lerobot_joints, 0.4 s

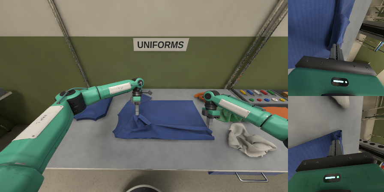R joints 64 58 -75 84 92 -111 -63, 503 -441 859, -56 0 -83, -83 0 56, 2. L joints 80 15 -90 69 -70 104 -33, 574 46 913, -57 1 -82, -82 -1 57, 2. Torso joints 635. Base. Head 0 40. Camera 141 -2 1435, 76 0 -65, 0 -100 0
{"right_j1.pos": 63.8, "right_j2.pos": 57.9, "right_j3.pos": -75.5, "right_j4.pos": 84.0, "right_j5.pos": 92.0, "right_j6.pos": -111.4, "right_j7.pos": -63.0, "right_grip.pos": 2, "left_j1.pos": 80.3, "left_j2.pos": 14.8, "left_j3.pos": -90.3, "left_j4.pos": 68.6, "left_j5.pos": -69.9, "left_j6.pos": 104.3, "left_j7.pos": -33.4, "left_grip.pos": 2, "t1.pos": 634.6, "forward.pos": 0.0, "left.pos": 0.0, "turn_left.pos": 0.0, "pan.pos": 0.0, "tilt.pos": 39.9}

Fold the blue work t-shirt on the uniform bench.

{"right_j1.pos": 67.1, "right_j2.pos": 54.3, "right_j3.pos": -82.5, "right_j4.pos": 77.1, "right_j5.pos": 94.4, "right_j6.pos": -110.7, "right_j7.pos": -65.9, "right_grip.pos": 0, "left_j1.pos": 77.1, "left_j2.pos": 8.5, "left_j3.pos": -92.1, "left_j4.pos": 52.7, "left_j5.pos": -71.1, "left_j6.pos": 106.4, "left_j7.pos": -43.2, "left_grip.pos": 0, "t1.pos": 633.6, "forward.pos": 0.1, "left.pos": 0.0, "turn_left.pos": 0.0, "pan.pos": 0.0, "tilt.pos": 39.9}
